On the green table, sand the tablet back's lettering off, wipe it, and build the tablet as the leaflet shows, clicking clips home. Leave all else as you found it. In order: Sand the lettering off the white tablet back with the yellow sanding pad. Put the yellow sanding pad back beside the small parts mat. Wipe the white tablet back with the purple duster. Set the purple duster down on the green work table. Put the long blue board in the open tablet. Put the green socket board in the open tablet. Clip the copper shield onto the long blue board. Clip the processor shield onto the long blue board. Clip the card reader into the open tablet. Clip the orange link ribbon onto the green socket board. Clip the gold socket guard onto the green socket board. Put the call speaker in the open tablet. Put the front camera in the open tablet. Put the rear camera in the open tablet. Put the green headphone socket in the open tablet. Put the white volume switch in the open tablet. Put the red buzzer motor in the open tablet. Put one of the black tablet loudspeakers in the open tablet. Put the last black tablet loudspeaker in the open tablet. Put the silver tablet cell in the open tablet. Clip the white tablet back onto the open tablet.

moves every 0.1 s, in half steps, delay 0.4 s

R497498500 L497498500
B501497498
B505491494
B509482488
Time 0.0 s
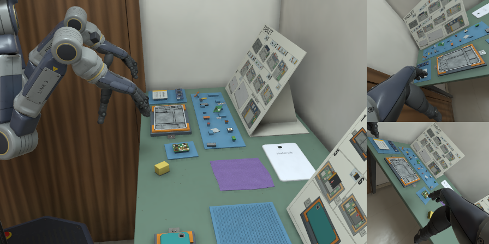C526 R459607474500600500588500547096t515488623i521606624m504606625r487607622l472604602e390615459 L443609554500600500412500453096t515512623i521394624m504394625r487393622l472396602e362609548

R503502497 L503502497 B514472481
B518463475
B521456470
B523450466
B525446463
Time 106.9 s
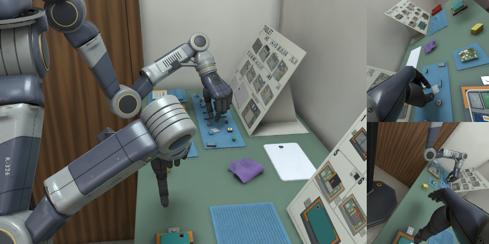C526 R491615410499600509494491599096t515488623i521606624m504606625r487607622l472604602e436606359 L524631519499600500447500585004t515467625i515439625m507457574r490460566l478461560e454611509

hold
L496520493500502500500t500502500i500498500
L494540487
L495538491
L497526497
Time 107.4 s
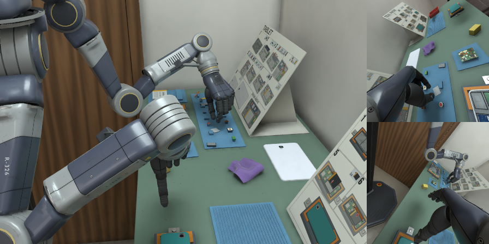C526 R491615410499600509494491599096t515488623i521606624m504606625r487607622l472604602e436606359 L524631519500600500449500586004t515467625i515439625m507457574r490460566l478461560e455611510

L497514500
hold
hold
Lt500494500i500505500
hold
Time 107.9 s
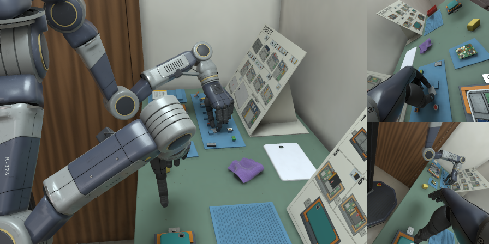C526 R491615410499600509494491599096t515488623i521606624m504606625r487607622l472604602e436606359 L524639517500600500450500587007t515469625i516438625m507456574r490460566l478461560e451612508

Lt500493500i500506500
L499504498t500491499i501507500
Lt500492499i501507499
Lt501496499i501507499
Lt501490497i501509497m500500499r500500499l501500499
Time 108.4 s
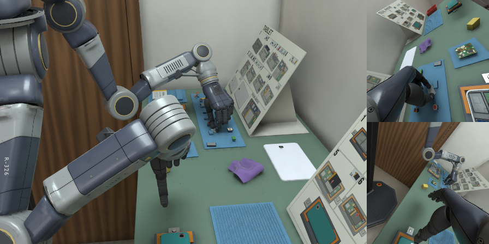C526 R490615410499600509494491599096t515488623i521606624m504606625r487607622l472604602e436606359 L524639517500600500450500587004t515467625i515440626m507456574r490460566l478461560e451612508

Lt502483494i503515494m500500497r500500497l501500497
Lt502478492i503519492
Lm500500497r500500497l501500497
Lm500500497r500500497l501499497
Lm500500497
L497496503m500500497r500500497l500500498
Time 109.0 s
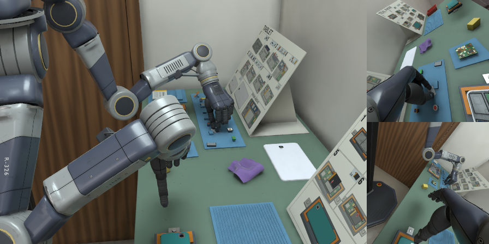C526 R491615410499600509494491599096t515488623i521606624m504606625r487607622l472604602e436606359 L524639517500600500450500587000t515465626i516443626m507456572r490460564l479461558e451612508

L497480503m500500497l500500498
L497464503500502500500i504520492m500500497r500499497l500500498
L494460505
L482468515500506500500m500500497l500499499
L465478529500512500500r499499498
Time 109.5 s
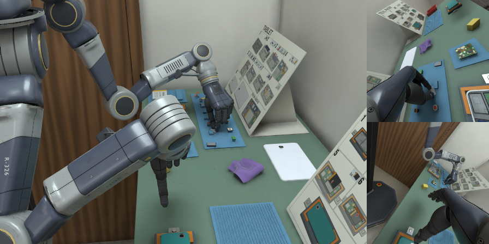C526 R491615410499600509494491599096t515488623i521606624m504606625r487607622l472604602e436606359 L524638517500600500450500587000t514465625i516443626m507456568r490460560l479461554e451612508

L455488540500516500500
L456494541500516500500m500499499r500499499l500499499e489502530
L460496536500516500500e472504557
L460500533500516500500e459502573
L457500536500516500500e453496575
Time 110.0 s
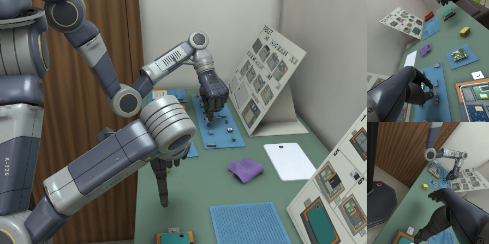C526 R491615410499600509494491599096t515488623i521606624m504606625r487607622l472604602e436606359 L519630521500600500456500590000t514464625i522443627m507456564r490459557l479460552e453611510

L452498542498518501500e449488579
L446498547498520501500e447482583
L441502548498520501500e444478577
L446504545501520502500e449478563
L455506537501516502500e458478550
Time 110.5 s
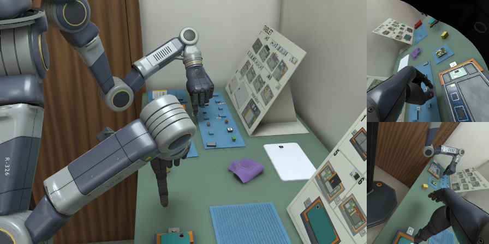C526 R491615410499600509494491599096t515488623i521606624m504606625r487607622l472604602e436607358 L508629532501600500471500596000t514464625i522443627m507455563r490458556l478459551e445612525

L474516522498510501500e469484531
L491524508e482492515
L497516500e491498505
L497504500
hold
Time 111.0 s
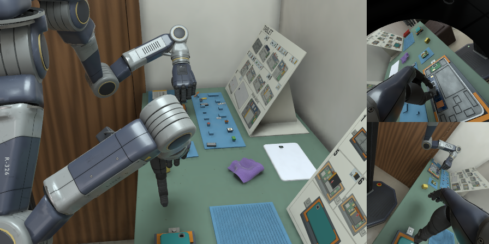C526 R490615410499600509494491599096t515488623i521606624m504606625r487607622l472604602e436607358 L494631543500600500487500599000t514464625i522443627m507455563r490458556l478459551e430606543

hold
L500500500t502482493i497518492r499499499l500499500
Lt502485495i497515494e496494508
L502500499t502487496i499513495
Lt503487496i502512496e495492512
Lt503489496i501511496
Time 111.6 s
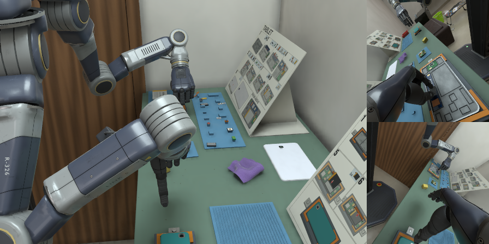C526 R491615410499600509494491599096t515488623i521606624m504606625r487607622l472604602e436606358 L494634543500600499488501599000t514463625i521443627m507455563r490458556l478459551e428605545

Lt503489497i501510497m500500501r500500501l501501501
Lt503490497i501509497
Lm500500502r500500502
Li501509497l500500501
Lm500500502r500501501
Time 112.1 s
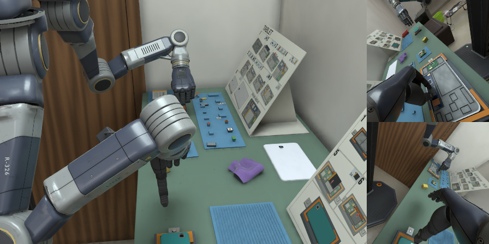C526 R491615410499600509494491599096t515488623i521606624m504606625r487607622l472604602e436606358 L494634543500600500488500599001t513465625i516443626m507455563r490457556l478458551e427604547

L497500500502504499500t501491497i501508497r500501501l500501501
L496500501502510499500t501492498m500501502l501501501e500490513
L496502501500512500500r500500501l501501501
L497504500i501508498r500500501l501500501e497490515
L499504498r500500501e495492509
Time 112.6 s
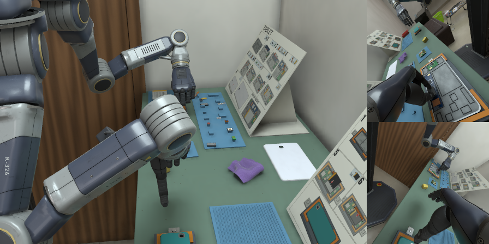C526 R491615410499600509494491599096t515488623i521606624m504606625r487607622l472604602e436606358 L494634543500600500488500599001t514464625i516442626m507455565r490458558l478459552e427604547

L497502500l500500501
Lm500500501
hold
hold
L498500501500496500500
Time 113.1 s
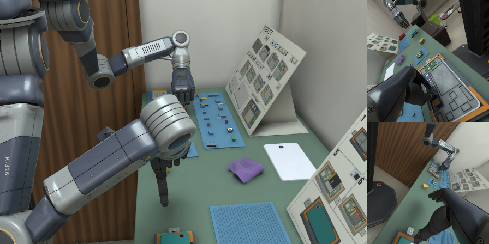C526 R491615410499600509494491599096t515488623i521606624m504606625r487607622l472604602e436606358 L494635544500600500494500600000t514465625i516443626m507456567r490458560l479460554e426602550

L498500501500494500500e492496506
L498506501500494500500e490494510
L498512501e494494508
L497518500e496500501
L499522498
hold
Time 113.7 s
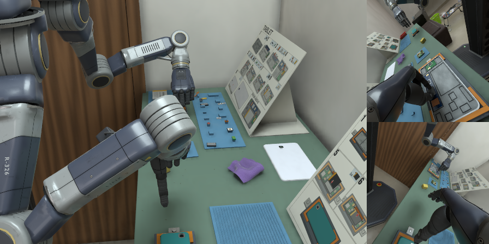C526 R491615410499600509494491599096t515488623i521606624m504606625r487607622l472604602e436606359 L494635544500600500492500600000t514465625i516442626m507456568r490458560l478460554e425601551

L498520501
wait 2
L498512501t502493498i501506498m500500501r500501501l501500501
L497504503t501497499i500501499m500500502r500500502l501501502e496492508
L497502503t501502499i500497499m499499504r500500502l501502503e494488515
L497500503t501504499i500495499r500500502l500502503e495488512
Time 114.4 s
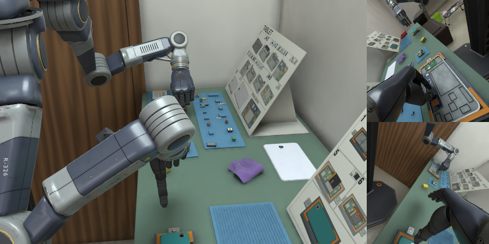C526 R490615410499600509494491599096t515488623i521606624m504606625r487607622l472604602e436606358 L494635544501600500491500600000t514465625i516443626m507456568r490458560l478460554e424601552

L497498500t501505499m500500502r500500502l500500502
L497494500t501505500i499496500m500500502r500500502
Lt500502500i499498500r500500502l500499501
Lm500500501l500500501
Lt500499500m500501501r500501501
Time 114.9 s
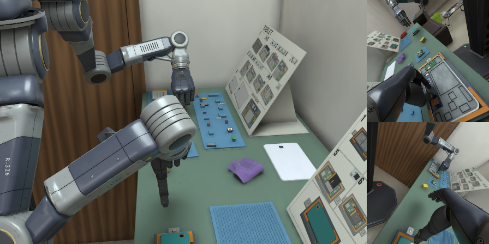C526 R491615410499600509494491599096t515488623i521606624m504606625r487607622l472604602e436607358 L494635544500600500491500600002t514465624i516441625m506455571r490459562l479462557e423599554

Li500501500r500501501
L499496498t500497500i500503500r500501501
L500478497t500496500i500504500e500486516
L505464496500494500500e498476525
L520472486500476500500t500497499i500503499m500500499r500500499e498490510
L537486472500458500500t500499500i500501500m500500501r500500501e500512487
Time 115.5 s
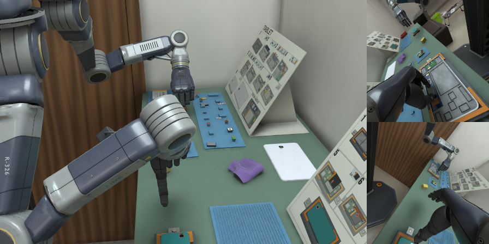C526 R491615410499600509494491599096t515488623i521606624m504606625r487607622l472604602e436606358 L494635544500600500491500600007t515469624i515438625m506456574r490460565l478461559e423598554

L549496462500444500500t500498500i500502500m500500499r500499500e500526474
L555500460500436500500t500498500i500503500m500500497r500499498l501499498e500532466
L558500460502434499500t500500501i500499500m499500500r500500501l501500501e506536456
L558500460500434497500i500498500m500500501r500501501
L558500460500434497500m500500502
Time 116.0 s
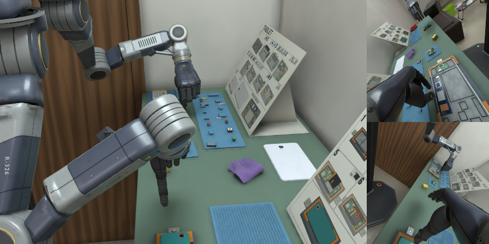C526 R491615410499600509494491599096t515488623i521606624m504606625r487607622l472604602e436606358 L500629540499600500469500595001t515465624i516442625m506456574r490460566l478461559e423597556

L558500460502432499500
L556500458500432500500
L556500458500434500500
L556500461502436499500
L555500463503438497500
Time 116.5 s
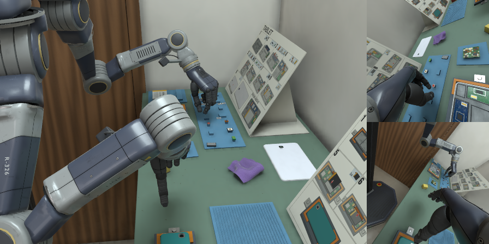C526 R491615410499600509494491599096t515488623i521606624m504606625r487607622l472604602e436606359 L516629529499600500419500559001t515465625i516442625m506456574r490460566l479461560e425605546

L543500470502448499500
L529500479500464497500
L515500490502480499500e520496499
Le509496505
L498498501
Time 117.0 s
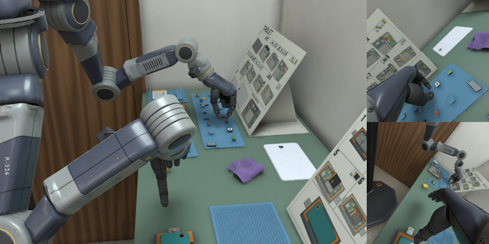C526 R491615410499600509494491599096t515488623i521606624m504606625r487607622l472604602e436606359 L531630519499600500400499503001t515465625i516441625m506456574r490460566l479461560e435608539

hold
L499502498
L502520493
L505538488
L504536492
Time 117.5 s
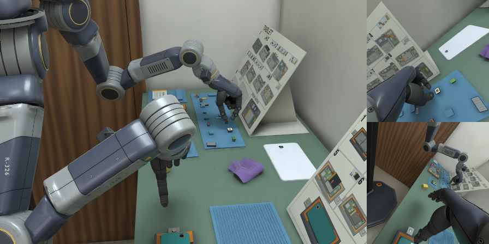C526 R491615410499600509494491599096t515488623i521606624m504606625r487607622l472604602e436607359 L535630517500600500400500490001t515465625i516441625m506456574r490460566l479461560e440608538

L502526496
L500514500
hold
hold
Lt500494500i500503501
